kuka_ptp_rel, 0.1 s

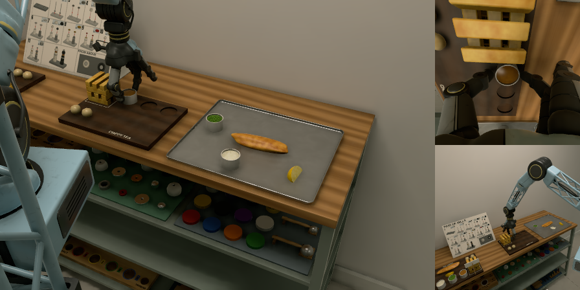R joints -7 49 -9 95 12 35 12, 780 1 916, 3 -1 -100, 94 -34 3, 55, tips 0 -41 176, 30 105 172, 0 38 179, -30 107 171. Torso joints 607. Camera -405 -405 1600, 80 8 -60, 10 -99 1

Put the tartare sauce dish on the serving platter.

PTP_REL {A1 1.28, A2 -1.91, A3 0.42, A4 1.97, A5 -0.65, A6 -0.25, A7 -2.21}
GRIP(61.3)
SET_thumb({thumb_x 0.0, thumb_y 1.3, thumb_z 0.0})
SET_index({index_x 0.0, index_y 2.1, index_z -1.4})
